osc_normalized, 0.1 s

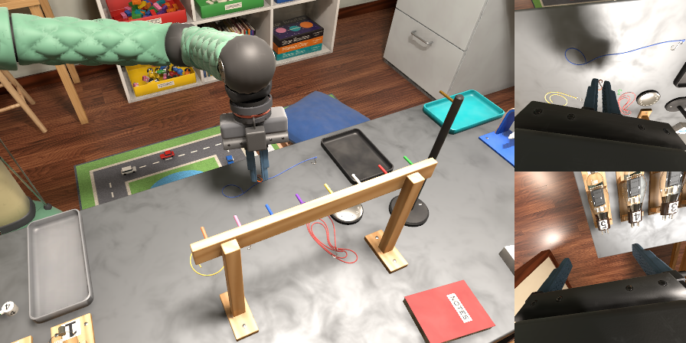R 885 53 179, 0 0 -100, 0 100 0, 110. L 590 774 62, 21 0 -98, 29 96 6, 9. Camera 1037 585 586, -63 26 -73, 40 92 -1

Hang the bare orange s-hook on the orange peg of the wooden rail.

[0.000, 0.002, 0.000, 0.000, 0.000, 0.000, -1.00, 0.039, -0.059, 0.044, -0.001, -0.109, 0.027, 0.84]
